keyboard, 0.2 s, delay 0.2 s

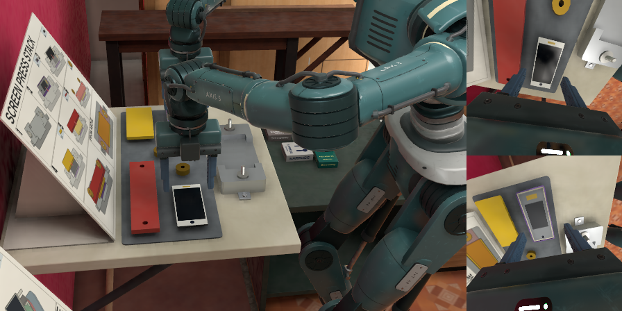R -80 685 1200, 1 100 1, 99 -1 16, 76. L -59 690 916, 0 100 -1, 99 0 16, 70. Base. Camera 759, 2 57 82, 100 -3 0

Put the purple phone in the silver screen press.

R> a1 r1 w1
